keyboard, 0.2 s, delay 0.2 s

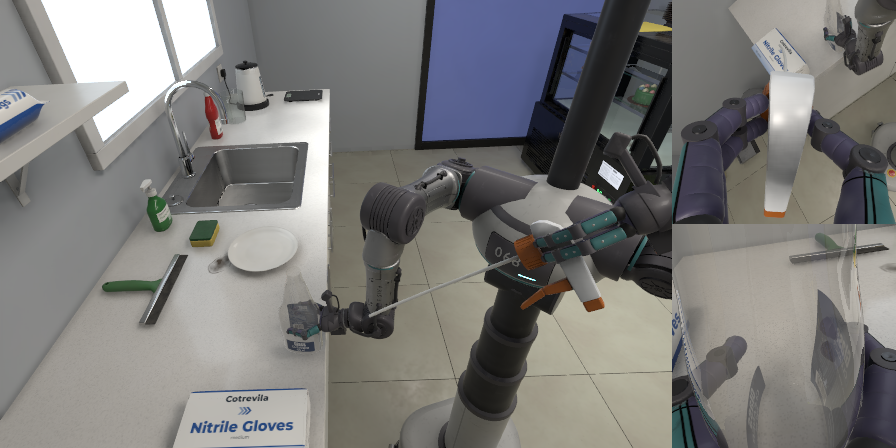R -111 604 501, -97 20 15, 16 0 99, 40, tips 0 -26 95, 8 24 97, -8 25 97. L 197 239 280, -75 63 19, 53 40 75, 17, tips 0 15 97, 8 -14 97, -8 -14 97. Camera 698, -3 59 81, 100 5 0

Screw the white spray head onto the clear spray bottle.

R> r16 s9 k7 e8 l4 x15 L> x15
